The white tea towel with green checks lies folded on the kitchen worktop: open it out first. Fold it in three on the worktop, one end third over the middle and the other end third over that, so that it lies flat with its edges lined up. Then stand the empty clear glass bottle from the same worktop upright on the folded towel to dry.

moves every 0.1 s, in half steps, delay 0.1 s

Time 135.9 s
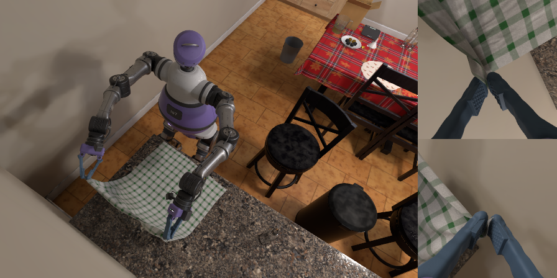C557 R400735348485537408405468502002e409737476 L484741295465559427557575533002e544733400

R490592489497504497500 L483578464502484525500
R492592490497502497500 L485578465502484525500
R492588494497502497500 L486572467502484525500
R494588495498504495500 L485572469500484524500
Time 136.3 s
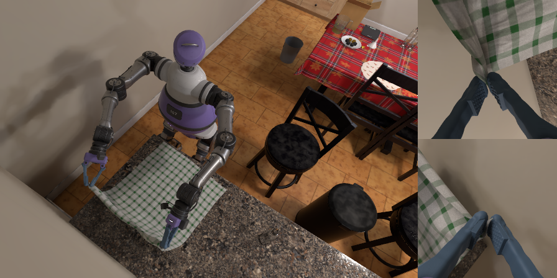C557 R400754346485535408404471504002e404747476 L481757288463554424539583540002e540742398

R496590498498504495500 L487576475502484525500
R503588503502502496500 L497574483505482524500
R515576520515502496500 L514566504514482517500
R526566536527502494500 L528558526525482509500e538500497
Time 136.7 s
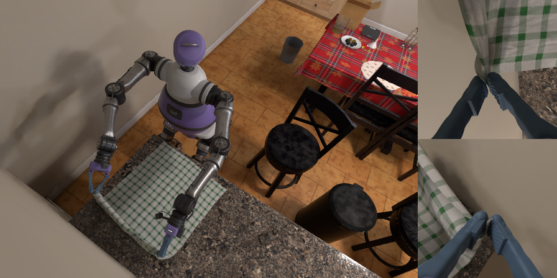C557 R400770346485535407403475506002e402753477 L478771284463549421520587545002e538749397

R533558548533500495500 L538554541530482502500e545488496
R536556551535500496500 L542552547532482501500
R537554554537500497500 L545550551532482501500
R541552556537500495500 L549548553532482501500
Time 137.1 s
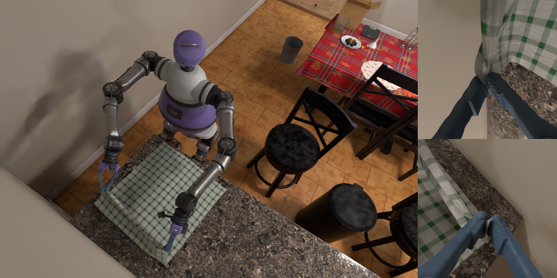C557 R407782354487554417402478501002e398754479 L484783292470563428509577563002e548749397

R540546557536500494500 L549542553531484503500
R540542557535500496500 L548540554531484503500
R542540558535500496500 L550538555532482501500e540496505
R542540558537500497500 L551536553532482501500e537496506
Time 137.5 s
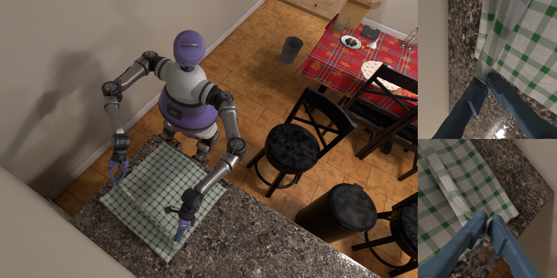C557 R418793368490576435401483495002e397753479 L495793306477579443497558582002e561748398

R542540558537500497500 L551536553532482501500e538500508
R539536555533500495500 L547536552530484502500e536504507
R523524537521500498500 L532524532519490502500
R504510515509500500500 L516508509507496499500
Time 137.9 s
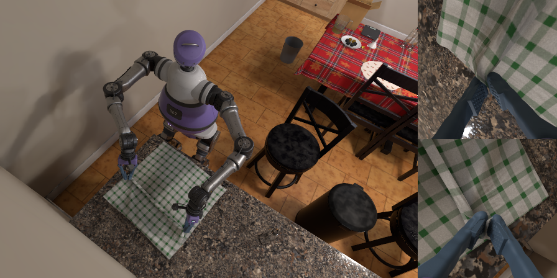C557 R427800378493588453401488492002e399753478 L504800316480589458487540591002e568749399

hold
hold
hold
R505510513508500501500 L514508504511498494500
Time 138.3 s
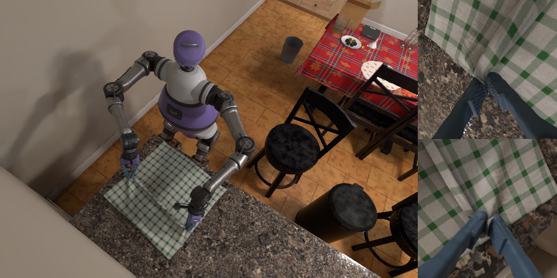C557 R428800380494589456401489492002e400753478 L505801318481590461486537592002e569749400

R514516524513500501500 L524514511520498489500
R512524523515500500500 L522522510524500486500
R505528518516502498523 L516524507524500486523
R500520511 L512516503515500491500
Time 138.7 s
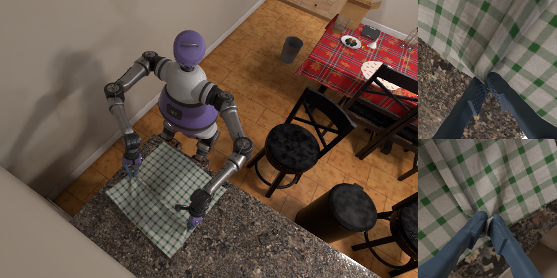C557 R431803383495592462401491491002e401754477 L508803320486595472488526596002e564749399

R498508504504502500540 L506506501504500495540
R502500501502500501531 L500498500500500500540
R500498500 L500496500500498500515
R500498500500498500500
